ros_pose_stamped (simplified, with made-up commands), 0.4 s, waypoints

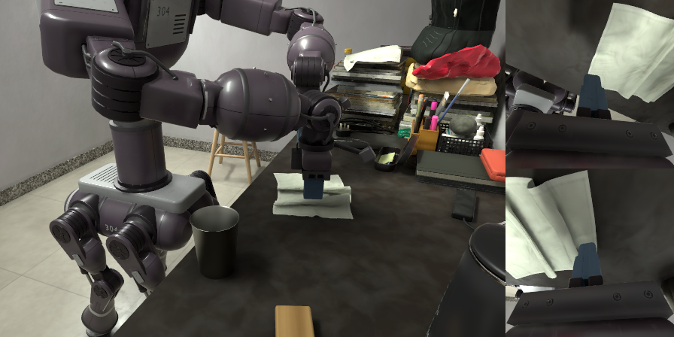R 677 -261 804, 1 1 -100, 31 -95 0, 0. L 605 -63 840, 0 0 -100, 40 -91 0, 0. Camera 823 -959 1172, -34 85 -41, 93 37 0
right_pose: {position: {x: 0.6771, y: -0.2609, z: 0.8037}, orientation: {x: -0.988, y: -0.156, z: -0.004, w: 0.002}}
right_gripper: {position: 0.0000}
left_pose: {position: {x: 0.6053, y: -0.0634, z: 0.8397}, orientation: {x: 0.978, y: 0.207, z: 0.001, w: 0.001}}
left_gripper: {position: 0.0000}

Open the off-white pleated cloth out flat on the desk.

right_pose: {position: {x: 0.6772, y: -0.2611, z: 0.8035}, orientation: {x: -0.988, y: -0.156, z: -0.003, w: 0.002}}
left_pose: {position: {x: 0.6172, y: -0.0802, z: 0.8046}, orientation: {x: 0.986, y: 0.165, z: 0.000, w: 0.000}}
